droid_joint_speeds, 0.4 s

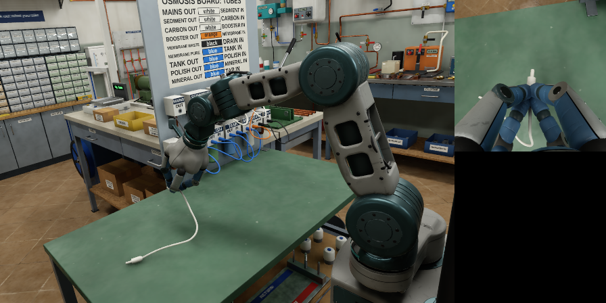R joints -90 80 14 99 2 34 150, 574 246 163, 55 7 -83, -64 -60 -47, 0, tips 0 -8 160, 11 0 160, 0 11 158, -12 0 158. Torso joints 580. Base. Camera -109 712 538, 67 -66 -34, -72 -69 -8

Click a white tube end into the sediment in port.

[0.34, 0.46, -0.39, 0.18, -0.57, 0.14, -0.21, 1.00, 0.000, -0.007, 0.007, 0.010, 0.000, 0.007, 0.000, 0.010, 0.007, -0.010, 0.000, 0.007, 0.000, 0.000, 0.000, 0.000]
